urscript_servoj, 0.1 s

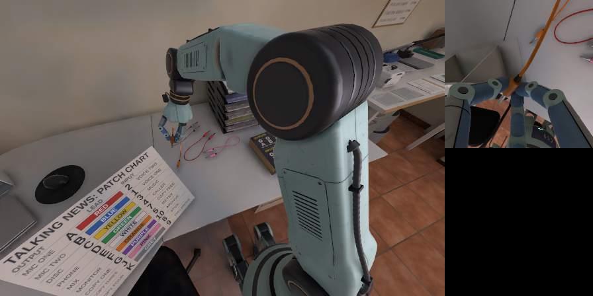R joints -16 17 83 18 70 109, 466 222 978, -10 32 -94, -18 -94 -30, 6, tips 0 -23 146, 4 1 146, -6 1 148. Torso joints 150. Base. Camera 54 184 1394, 58 -21 -79, -34 -94 0
servoj([-0.2878, 0.3051, 1.4521, 0.3099, 1.2158, 1.9015])
rq_move(244)
set_thumb([0.000, -0.023, 0.146])
set_index([0.004, 0.001, 0.146])
set_middle([-0.006, 0.001, 0.148])
set_torso([0.150])
set_base([0.000, 0.000, 0.0000])

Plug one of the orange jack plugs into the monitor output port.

servoj([-0.2040, 0.0828, 1.6471, 0.4724, 1.1025, 1.6418])
rq_move(227)
set_thumb([0.000, -0.007, 0.139])
set_index([-0.017, -0.010, 0.130])
set_middle([0.018, -0.011, 0.129])
set_base([0.000, 0.000, -0.0006])
